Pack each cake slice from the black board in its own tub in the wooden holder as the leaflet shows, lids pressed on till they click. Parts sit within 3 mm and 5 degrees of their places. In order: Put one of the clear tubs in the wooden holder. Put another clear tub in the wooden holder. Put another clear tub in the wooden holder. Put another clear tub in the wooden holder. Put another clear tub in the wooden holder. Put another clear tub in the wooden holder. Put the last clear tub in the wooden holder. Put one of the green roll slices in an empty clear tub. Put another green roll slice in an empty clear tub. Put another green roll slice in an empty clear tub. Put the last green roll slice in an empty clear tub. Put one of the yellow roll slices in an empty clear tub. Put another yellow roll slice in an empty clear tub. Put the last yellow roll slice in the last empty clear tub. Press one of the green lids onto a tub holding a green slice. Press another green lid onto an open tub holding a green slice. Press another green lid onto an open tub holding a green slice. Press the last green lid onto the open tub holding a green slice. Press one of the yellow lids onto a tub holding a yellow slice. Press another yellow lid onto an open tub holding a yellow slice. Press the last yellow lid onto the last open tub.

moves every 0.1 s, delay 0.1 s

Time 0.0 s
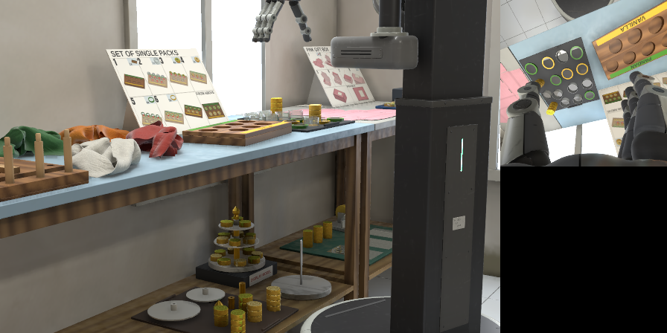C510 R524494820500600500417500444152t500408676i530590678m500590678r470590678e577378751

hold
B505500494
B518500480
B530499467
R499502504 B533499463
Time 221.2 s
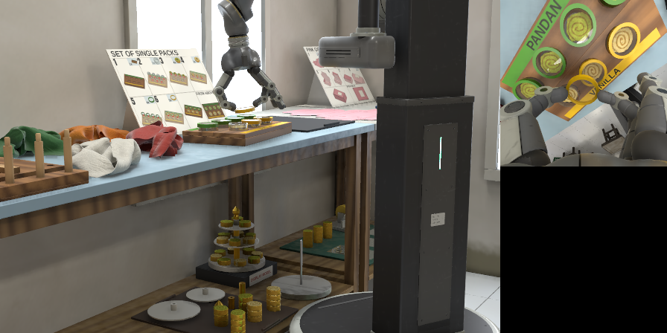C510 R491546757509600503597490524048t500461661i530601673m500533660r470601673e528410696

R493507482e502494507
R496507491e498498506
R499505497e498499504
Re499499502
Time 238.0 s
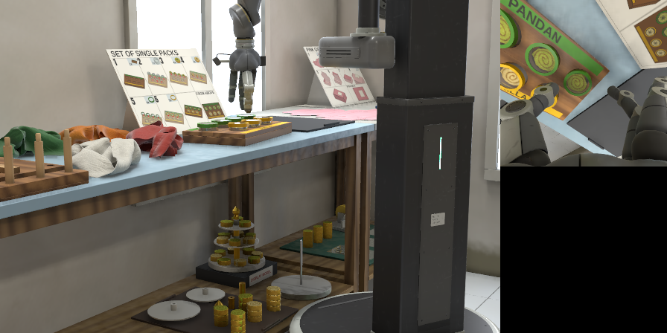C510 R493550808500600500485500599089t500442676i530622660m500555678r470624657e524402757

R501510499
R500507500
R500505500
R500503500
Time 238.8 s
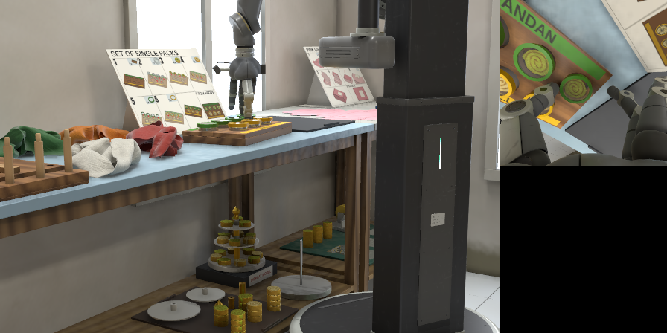C510 R493554808500600500485500599089t500442676i530622660m500555678r470624657e522404759

R500500501
hold
R500500501
hold
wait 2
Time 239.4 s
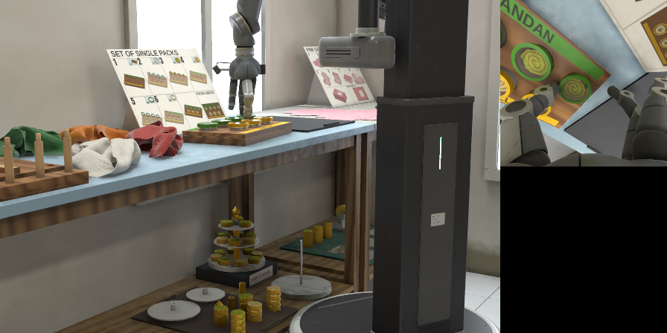C510 R493554809500600500485500599089t500442676i530622660m500555678r470624657e522405760

hold
R500500499
R501499497
R501495497
R500490499
R500484500
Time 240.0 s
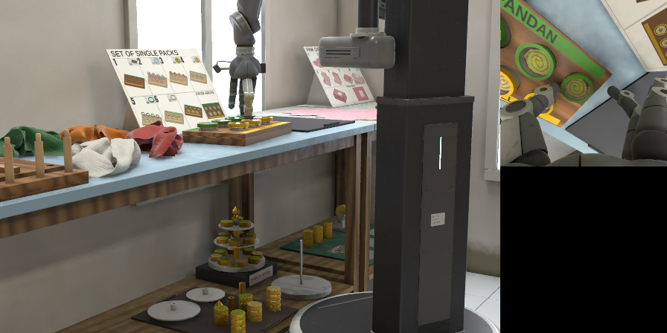C510 R493552808500600500485500599089t500442676i530622660m500555678r470624657e524403758

R501479500
R501474499
R501469497
R503463491
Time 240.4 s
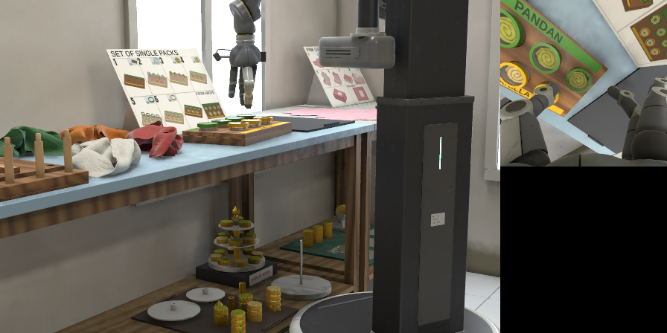C510 R493541807499600500485500599089t500442676i530622660m500555678r470624657e530396754

R505458484
R509459475
R511465467
R513473460
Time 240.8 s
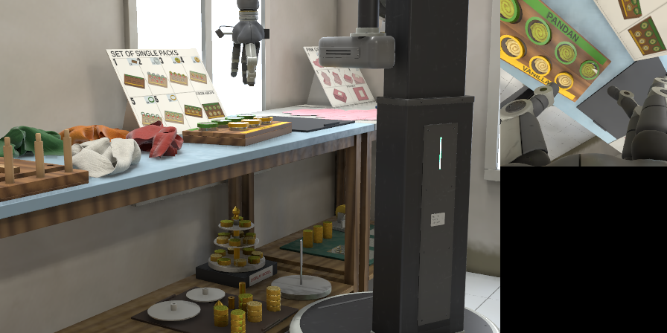C510 R497523797499600500485499599089t500442676i530622660m500555678r470624657e545385744

R515480456
R516487454
R516492455
R514496460
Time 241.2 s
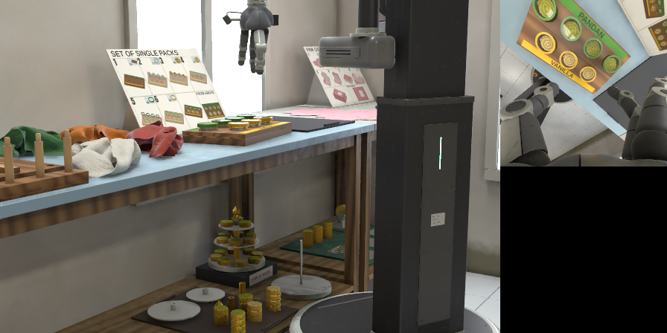C510 R503517779499600501485499599089t500442676i530622660m500555678r470624657e559378739

R511500468
R507504480
R503507490
R501505496
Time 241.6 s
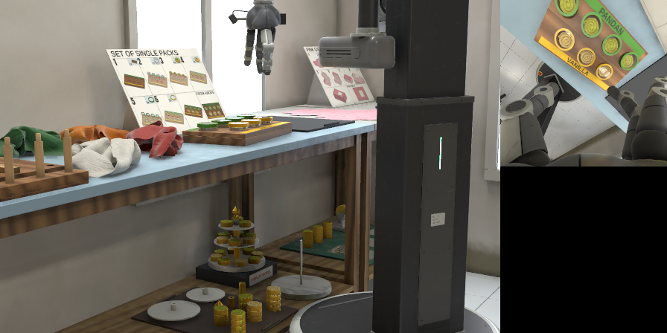C510 R507518767500600501485499599089t500442676i530622660m500555678r470624657e567376738

hold
R500500500
hold
R500500500
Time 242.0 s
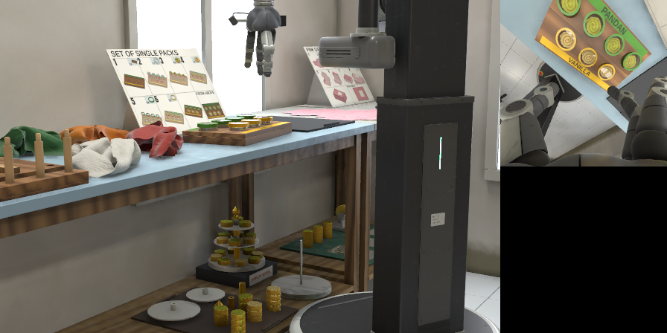C510 R507518767500600500485500599089t500442676i530622660m500555678r470624657e567376738

hold
hold
hold
hold
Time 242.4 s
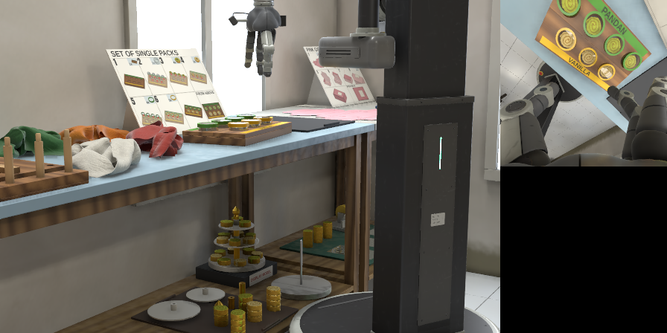C510 R507518767500600500485500599089t500442676i530622660m500555678r470624657e567376738

hold
hold
hold
hold
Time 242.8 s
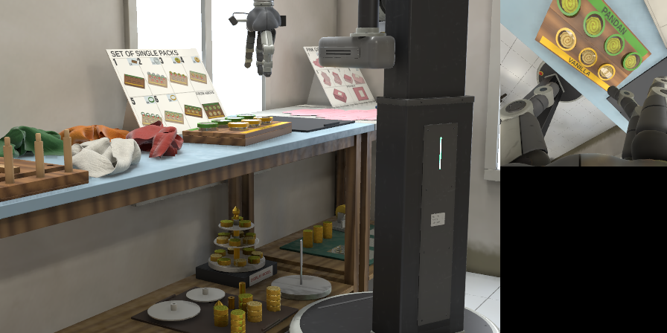C510 R507518767500600500485500599089t500442676i530622660m500555678r470624657e567376738

done
